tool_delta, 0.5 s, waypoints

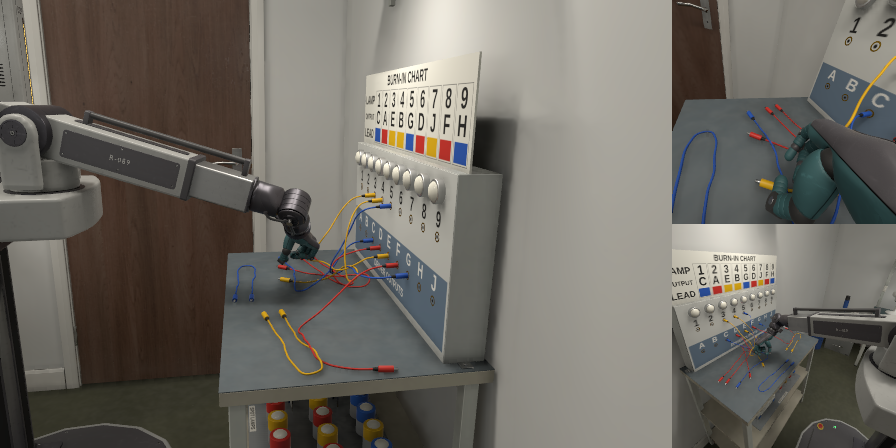R -116 409 1259, -36 91 20, 52 1 85, 8, tips 17 28 104, 18 67 105, 6 36 87, -9 31 78, -18 32 70. Base. Camera 469, 1 23 97, 100 -2 0

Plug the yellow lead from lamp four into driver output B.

R485501555509502477499t500500501i500499500m500500500r500500499l500500501 B500500500
